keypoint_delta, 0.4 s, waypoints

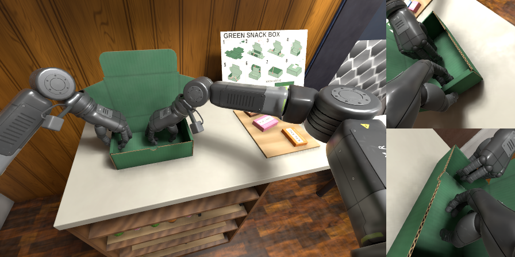R -84 428 392, -5 99 15, -99 -3 -14, 34, tips 16 23 125, 24 73 126, 6 71 125, -10 40 66, -22 39 59. L -225 405 344, -15 99 -1, -96 -15 -24, 5, tips 16 -41 123, 23 -61 124, 6 -61 123, -10 -43 54, -22 -42 51. Base. Head -14 34. Camera 447, 3 69 72, 100 -4 0

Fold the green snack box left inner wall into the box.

R499515501501499497510501498t499501499i501498500m500500500r500500500l500500500 L480467498535506506545498509t500503501i500497500m500497500r500500500l501500501 B500500500
